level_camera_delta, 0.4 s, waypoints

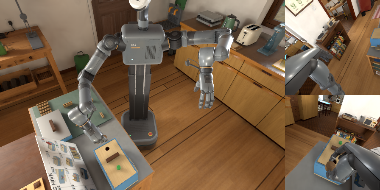R -199 908 502, 26 94 23, 57 4 -82, 14, tips 16 24 123, 25 66 125, 6 45 64, -13 42 56. L 320 644 599, 0 100 0, -9 0 100, 96, tips 17 13 122, 29 -106 123, 6 -107 125, -18 -107 121. Base. Camera 1088, 3 73 69, 100 -3 0

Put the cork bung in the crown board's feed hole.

R518507455499500500486t501510498i499490497m500500500r500499501 L500500500500500500500
